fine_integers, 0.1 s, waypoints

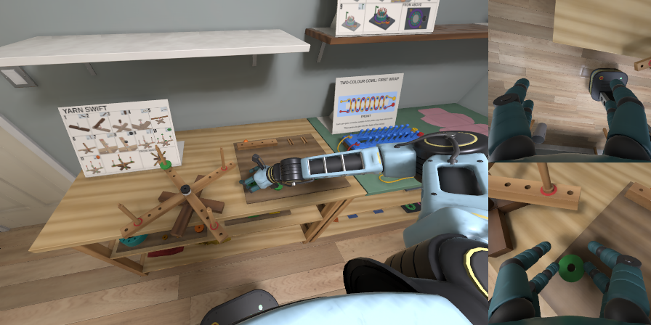R 507 -183 57, 57 38 -73, 56 -83 0, 52, tips 19 -34 131, 19 34 131, -19 30 132, -19 -24 132. L 431 516 282, 0 0 -100, 0 -100 0, 112, tips 19 66 131, 19 -66 131, -19 -66 131, -19 66 131. Base. Head -19 46. Camera 129 -26 591, 65 -23 -73, -33 -94 0
50722,-18339,5702,-26203,-7980,-10310,5215,1859,-3424,13124,1857,3412,13123,-1857,2958,13239,-1857,-2414,13156,43077,51644,28223,31410,4,-45,11170,1857,6610,13104,1857,-6607,13105,-1857,-6607,13105,-1857,6613,13102,0,0,0,-3379,8107

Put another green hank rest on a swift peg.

50353,-15769,15599,-26176,-7952,-10212,5120,1859,-3402,13122,1857,3380,13119,-1857,2229,13127,-1857,-1664,12844,43040,51697,28249,31415,5,-20,11170,1857,6610,13104,1857,-6607,13105,-1857,-6607,13105,-1857,6614,13101,1,-6,-1,-3537,8144
